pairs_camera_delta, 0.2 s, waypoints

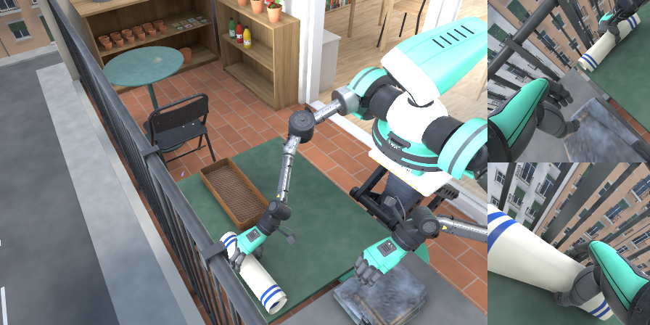R 9 341 1193, -14 81 57, -84 21 -49, 65, tips 15 3 124, 24 83 125, 6 84 125, -10 40 64, -21 39 60. L 353 306 1001, 0 75 66, 93 -23 27, 35, tips 15 -22 125, 21 -71 125, 4 -72 126, -12 -72 122, -27 -74 109. Base. Camera 1093, -8 -73 -68

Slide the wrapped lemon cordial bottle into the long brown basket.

R: position x=+2 y=+4 z=+5 rotation rx=-0.2 ry=+0.4 rz=-0.5 grip=-16 thumb thumb_x=+0 thumb_y=+17 thumb_z=+0 index index_x=-1 index_y=-7 index_z=+0 middle middle_x=+0 middle_y=-7 middle_z=-1 ring ring_x=+0 ring_y=+0 ring_z=+1 little little_x=+0 little_y=+0 little_z=-1 | L: position x=-1 y=+1 z=+0 grip=+1 thumb thumb_x=+0 thumb_y=+0 thumb_z=+0 middle middle_x=+0 middle_y=+0 middle_z=+0 little little_x=-1 little_y=+1 little_z=+0 | base forward=+0 left=+0 turn_left=+0.0
